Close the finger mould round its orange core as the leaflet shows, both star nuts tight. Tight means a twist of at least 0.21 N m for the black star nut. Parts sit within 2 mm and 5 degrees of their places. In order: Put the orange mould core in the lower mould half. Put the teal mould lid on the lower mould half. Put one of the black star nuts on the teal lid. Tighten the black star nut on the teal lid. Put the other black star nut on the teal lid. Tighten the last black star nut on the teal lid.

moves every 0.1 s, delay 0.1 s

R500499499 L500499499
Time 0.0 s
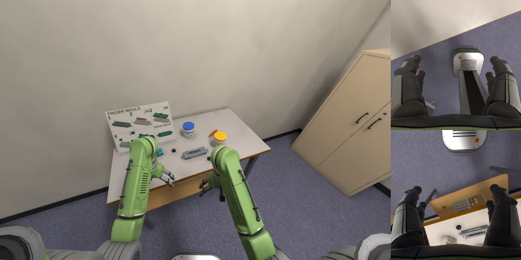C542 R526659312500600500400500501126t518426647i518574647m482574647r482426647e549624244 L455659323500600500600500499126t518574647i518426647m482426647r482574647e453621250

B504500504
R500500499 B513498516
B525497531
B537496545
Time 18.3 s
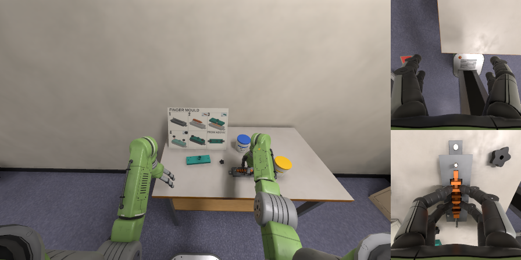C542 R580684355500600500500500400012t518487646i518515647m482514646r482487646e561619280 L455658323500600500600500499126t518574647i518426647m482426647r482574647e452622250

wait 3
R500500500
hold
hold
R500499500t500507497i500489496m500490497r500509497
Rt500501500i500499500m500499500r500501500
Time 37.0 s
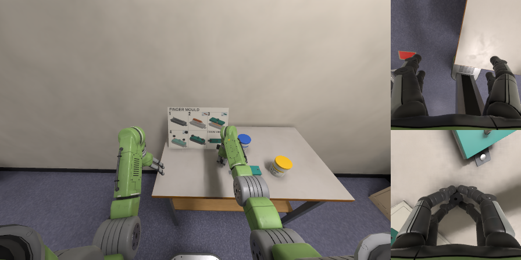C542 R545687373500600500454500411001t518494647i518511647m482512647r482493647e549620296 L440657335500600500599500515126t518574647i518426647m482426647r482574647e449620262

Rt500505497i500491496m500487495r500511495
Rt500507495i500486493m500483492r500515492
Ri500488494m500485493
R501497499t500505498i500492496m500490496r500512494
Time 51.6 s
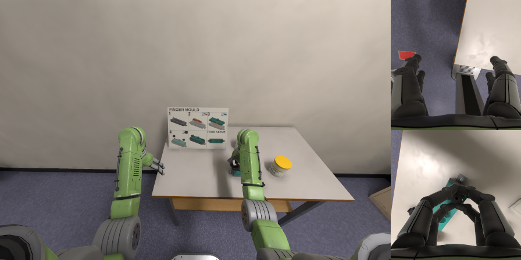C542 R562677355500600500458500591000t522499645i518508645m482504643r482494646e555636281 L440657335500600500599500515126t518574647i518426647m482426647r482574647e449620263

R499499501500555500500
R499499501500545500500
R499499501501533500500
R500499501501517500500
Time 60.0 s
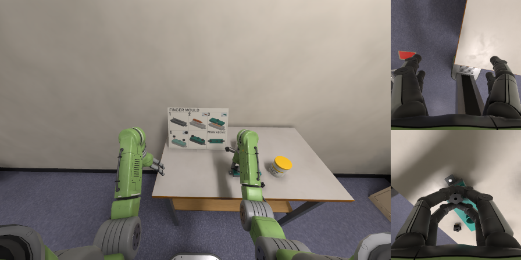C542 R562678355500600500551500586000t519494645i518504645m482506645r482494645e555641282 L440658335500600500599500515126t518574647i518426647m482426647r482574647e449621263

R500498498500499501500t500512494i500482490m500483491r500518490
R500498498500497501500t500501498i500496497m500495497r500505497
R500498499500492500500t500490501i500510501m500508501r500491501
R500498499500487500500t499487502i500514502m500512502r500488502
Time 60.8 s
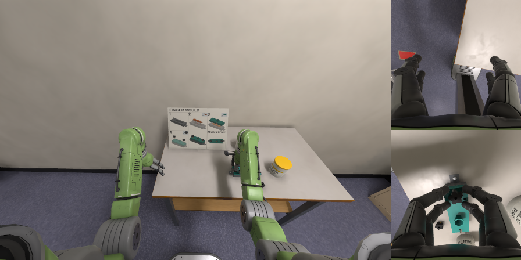C542 R562678355500600500500500600024t518480647i518521647m482520647r482480647e555639282 L440658335500600500599500515126t518574647i518426647m482426647r482574647e449621263

R500499499500441500500i500498500
R499499499500441500500i500498500r500501500
R500499499500441500500
R500499499500442500500
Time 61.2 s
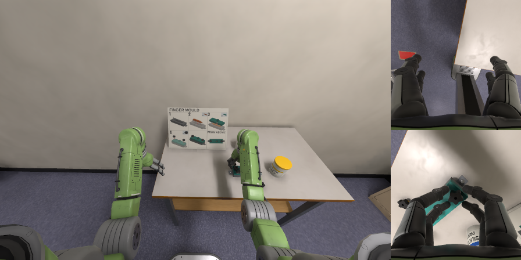C542 R562678355500600500423500564023t518480647i518520646m482520647r482480647e555637281 L440658335500600500599500515126t518574647i518426647m482426647r482574647e449621263

R500500499500442500500
R500500499500441500500
R500499499500441500500
R500499499501441500500
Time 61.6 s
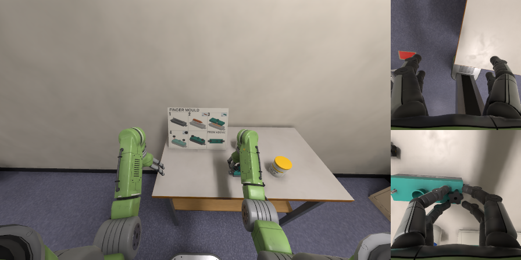C542 R562678355500600499402500482023t518480647i518519646m482520647r482481647e555634281 L440658335500600500599500515126t518574647i518426647m482426647r482574647e449621263

R500499498501442500500
R500499498500442500500
R500499499500442500500
R500499500500441500500
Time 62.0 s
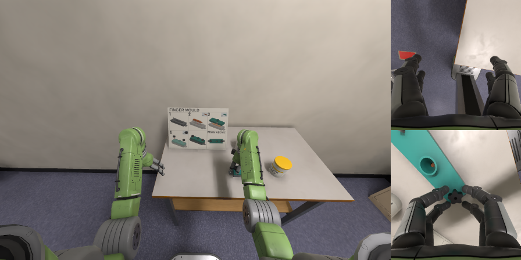C542 R562678355500600500451500413023t518480647i518519646m482520647r482481647e555632280 L440658335500600500599500515126t518574647i518426647m482426647r482574647e449621263

R500499499500441500500
R500499499500442500500
R500499499501442500500
R500499499501441500500
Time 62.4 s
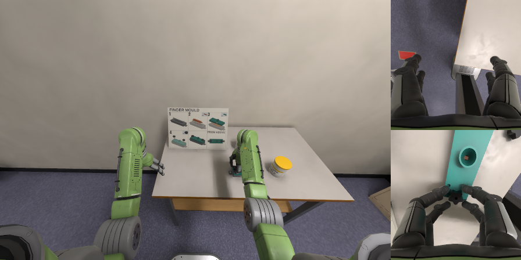C542 R562678355500600500536500407023t518480647i518519646m482520647r482481647e555628279 L440658335500600500599500515126t518574647i518426647m482426647r482574647e449621263

R500500498500441500500
R500499499500442500500
R500499499500450500500
R500499499500462500500
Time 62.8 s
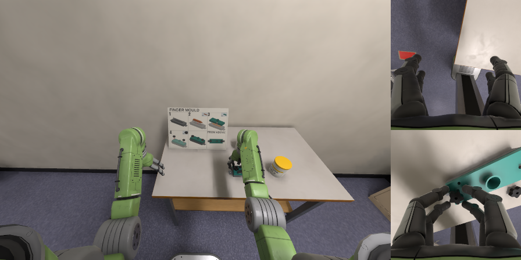C542 R562678355500600500594500466023t518480647i518519646m482520647r482481647e555625279 L440658335500600500599500515126t518574647i518426647m482426647r482574647e449621263

R500499499500477500500
R500499499501490500500
Re501490500
hold
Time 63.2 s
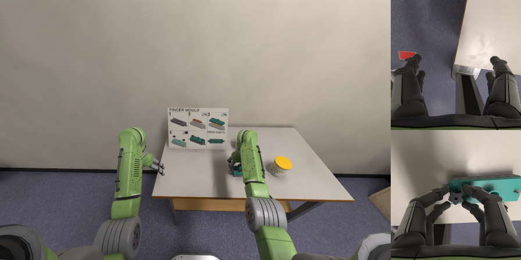C542 R562678355500600500600500495023t518480647i518519646m482520647r482481647e555623278 L440658335500600500599500515126t518574647i518426647m482426647r482574647e449621263

Re500492502
Re500494502
Re500494502
Rt500501500r500501500
Rt500505500i500495500m500495500r500505500
R500499499500502500500
R500499499500504500500t500505500m500495500r500505500
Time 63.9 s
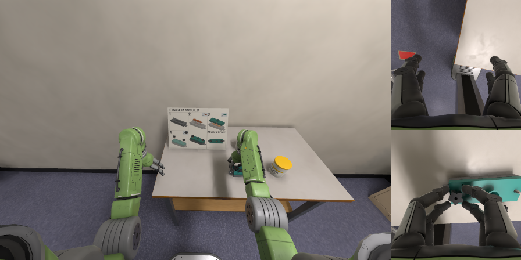C542 R562678355500600500600500495021t518482647i518519646m482519647r482482647e555622278 L440658335500600500599500515126t518574647i518426647m482426647r482574647e449621263

R500499499500506500500t500505500i500495500m500495500r500505500
R500500499500512500500t500505500i500495500m500495500r500505500
R500500499500521500500t500505500m500495500r500505500
R500499498500533500500t500499500i500495500m500495500r500505500
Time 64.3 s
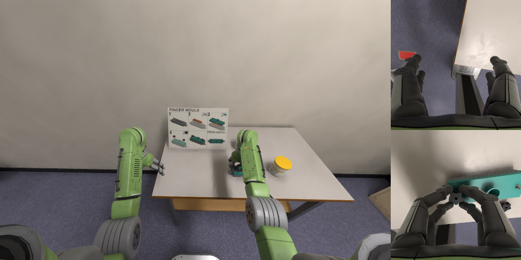C542 R562678355500600500599500484009t518488647i518513647m482513647r482488647e555622278 L440658335500600500599500515126t518574647i518426647m482426647r482574647e449621263

R500499498500547500500i500495500m500498500r500505500
R499499499500555500500t500500499i500499500
R499499499500557500500t500513495i500486493m500483492r500514493
R500499500500557500500t500522489i500474484m500471483r500525484
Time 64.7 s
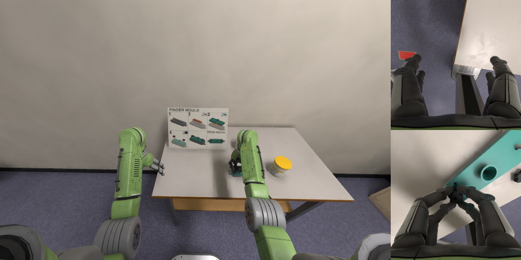C542 R562678355500600500569500428006t518488647i518510647m482512648r482493647e555625279 L440658335500600500599500515126t518574647i518426647m482426647r482574647e449621263

R501499500500557500500t500526485i500467477m500465477r500531477
R501499500500557500500t500524486i500469479r500529479
R500498499501557500500t499521488m500468479
R500498499501558499500
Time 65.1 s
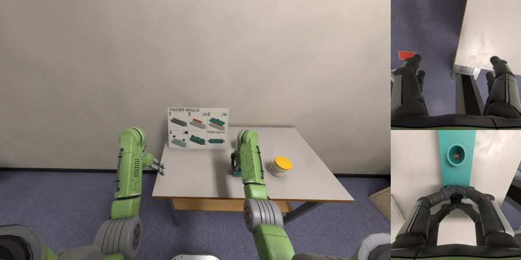C542 R562678355500600499492499400000t520496644i518506644m482507645r482497644e555629279 L440658335500600500599500515126t518574647i518426647m482426647r482574647e449621262

R500498500500558500500t497518489r500529480
R500498500500557500500
R500498499500557500500
R500498499500557500500
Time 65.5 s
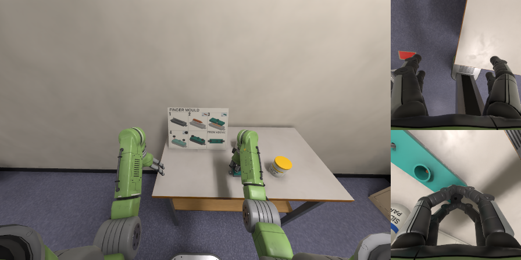C542 R562678355500600500419500441000t521497644i518506644m482507645r482497644e555633280 L440658335500600500599500515126t518574647i518426647m482426647r482574647e449621263

R500498499500557500500i500469480
R500498499500557500500
R500498499500558500500
R500499499500558500500t497520488
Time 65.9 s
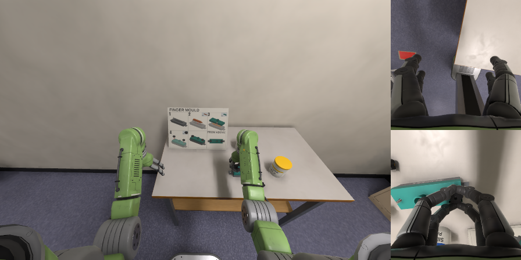C542 R562678355500600500403500522000t521496644i518506645m482507645r482497644e555636280 L440658335500600500599500515126t518574647i518426647m482426647r482574647e449621262

R500499499500557500500
R500498498500557500500
R500498498500557500500m500468479
R499499499500557500500
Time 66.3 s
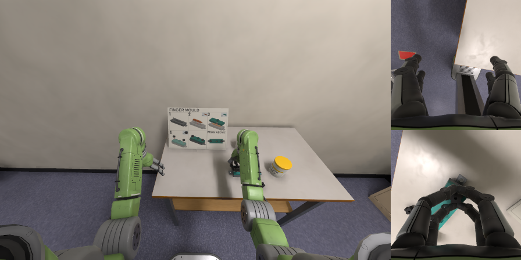C542 R562678355500600500453500588000t521497644i518506645m482507645r482497644e555638281 L440658335500600500599500515126t518574647i518426647m482426647r482574647e449621263

R499498499501557500500
R499498498501550500500r500530480
R499499499500538500500
R499498499500523500500
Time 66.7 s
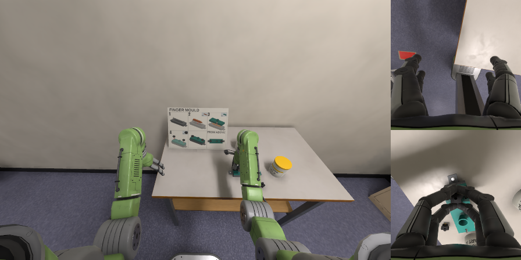C542 R562678355500600500532500595000t521497644i518506645m482507645r482497644e555641282 L440658335500600500599500515126t518574647i518426647m482426647r482574647e449621263

R499498499500509500500m500467479
R499499499500502500500
hold
Rt498520487i500469479r500530479
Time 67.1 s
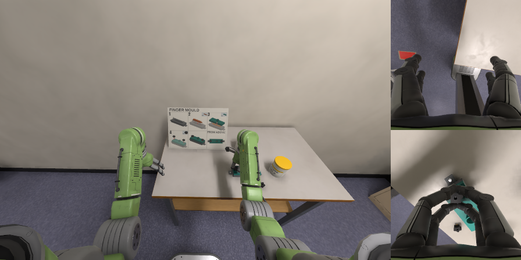C542 R562678355500600500552500586000t521497644i518506645m482506645r482497645e555641282 L440658335500600500599500515126t518574647i518426647m482426647r482574647e449621263

R499499499500498500500t498516490i500473483m500472482r500526483
R499499499500496500500t498503497i500489493m500488493r500509494
R499499499500492500500t498489501i500507500m500507500r500490501
R499498499500487500500t498484503i500514502m500513502r500485502
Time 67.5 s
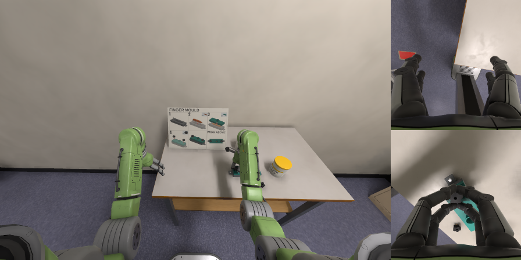C542 R562678355500600500550500587000t521497644i518506645m482506645r482496645e555641282 L440658335500600500599500515126t518574647i518426647m482426647r482574647e449621263

R499498498500473500500t497483503i500516502m500515502r500484502
R498499498500455500500i500511502m500513502r500484503
R499500498500444500500t499498500i500504500m500505500
R500499499500442500500i500499500m500500499r500499500
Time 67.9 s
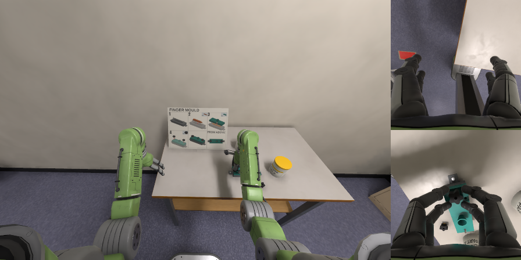C542 R562678355500600500512500599025t518479647i518520646m482520647r482481646e555640282 L440658335500600500599500515126t518574647i518426647m482426647r482574647e449621263

R500499499500442500500i500499500m500498500r500503500
R500500499500441500500
R500500499500441500500
R500499499500441500500
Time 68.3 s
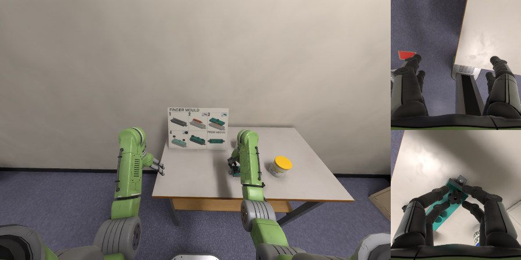C542 R562678355500600500431500573023t518480647i518520646m482520647r482480647e555638281 L440658335500600500599500515126t518574647i518426647m482426647r482574647e449621263

R500499499500442499500
R500499498500442499500
R500499499500441500500
R500499499500441500500
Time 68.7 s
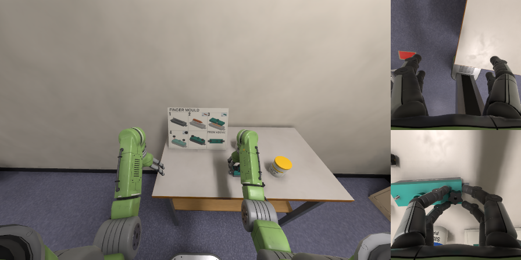C542 R562678355500600500400500494023t518480647i518520647m482520647r482481647e555635281 L440658335500600500599500515126t518574647i518426647m482426647r482574647e449621263

R500499499500442500500
R500500499500442500500
R500499499500441500500
R500499499500441500500
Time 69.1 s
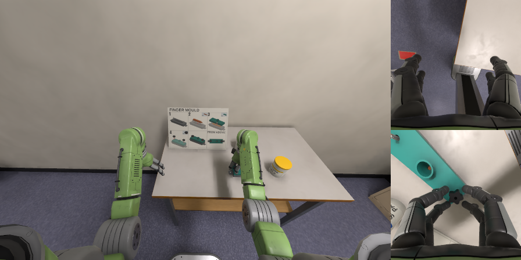C542 R562678355500600500441500419023t518480647i518520647m482520647r482481647e555632280 L440658335500600500599500515126t518574647i518426647m482426647r482574647e449621263

R500499499500441500500
R500499499500442500500
R500499498500442500500
R500499499501441501500
